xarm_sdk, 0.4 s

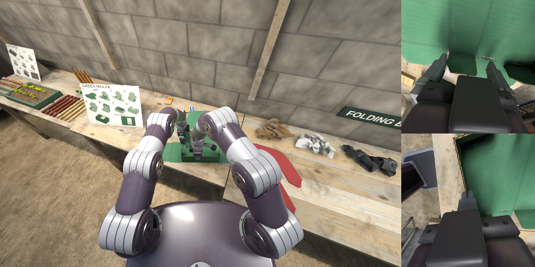R 443 17 886, -1 1 -100, 100 -1 -1, 2. L 613 117 872, 10 0 -99, -99 1 -10, 94. Base. Head 0 51. Camera 16 0 1652, 62 0 -78, 0 -100 0
right.set_servo_cartesian([443.0, 16.7, 885.8, -179.7, -0.4, 89.3])
right.set_gripper_position(22)
left.set_servo_cartesian([613.2, 116.9, 871.8, -174.1, -0.2, -90.6])
left.set_gripper_position(850)
base.move(0.0, 0.0, 0.0)
head.move(0.1, 51.5)

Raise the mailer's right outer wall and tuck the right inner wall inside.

right.set_servo_cartesian([443.6, 15.9, 875.0, -180.1, -0.3, 89.3])
right.set_gripper_position(0)
left.set_servo_cartesian([592.7, 117.6, 890.8, -178.3, -0.3, -90.6])
base.move(0.0, -0.1, 0.0)
head.move(-0.1, 51.5)
